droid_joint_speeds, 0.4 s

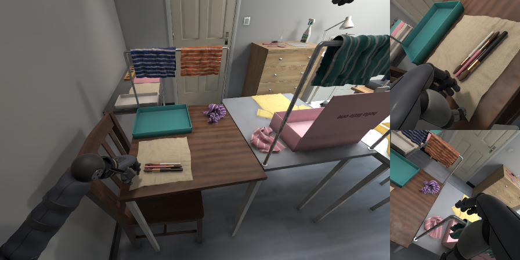R joints 155 54 -102 74 -76 105 -158, 443 -379 1371, 0 4 -100, 100 -1 0, 96, tips 15 -12 123, 21 106 124, 4 106 125, -13 107 122, -28 104 102. L joints 27 36 -29 119 35 -84 22, 509 172 838, 0 0 -100, -94 35 0, 30, tips 15 -25 124, 21 -69 125, 4 -69 125, -13 -70 121, -28 -71 110. Torso joints 636. Base. Head -9 40. Camera 134 -14 1358, 76 -12 -64, -16 -99 0

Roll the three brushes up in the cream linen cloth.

[-0.22, 0.01, 0.07, 0.11, 0.19, -0.29, 0.47, 0.00, 0.000, 0.000, 0.000, 0.000, 0.000, 0.000, 0.000, 0.000, 0.000, 0.000, 0.000, 0.000, 0.000, 0.000, 0.000, 0.00, 0.00, 0.00, 0.00, 0.00, 0.00, 0.00, 0.69, 0.000, 0.000, 0.000, 0.000, 0.000, 0.000, 0.000, 0.000, 0.000, 0.000, 0.000, 0.000, 0.000, 0.000, 0.000, 0.000, 0.000, 0.000, 0.000, 0.00, 0.00]
